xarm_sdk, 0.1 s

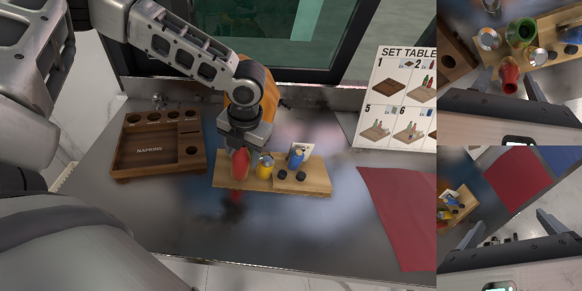R 365 -248 255, 43 0 -90, 0 -100 0, 110. L 406 161 95, 10 -1 -100, -4 -100 0, 65. Base. Head 32 47. Camera 107 42 470, 58 37 -73, 54 -84 0
right.set_servo_cartesian([365.3, -247.6, 255.1, 179.8, -25.7, 0.2])
right.set_gripper_position(850)
left.set_servo_cartesian([406.2, 161.2, 95.1, 179.9, -5.5, -2.5])
left.set_gripper_position(502)
base.move(0.0, 0.0, 0.0)
head.move(32.4, 47.0)

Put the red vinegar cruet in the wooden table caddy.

right.set_servo_cartesian([365.5, -247.3, 254.8, 179.8, -25.7, 0.2])
left.set_servo_cartesian([406.3, 161.4, 79.3, 179.9, -5.6, -2.5])
base.move(-0.1, 0.0, 0.0)
head.move(32.2, 46.9)
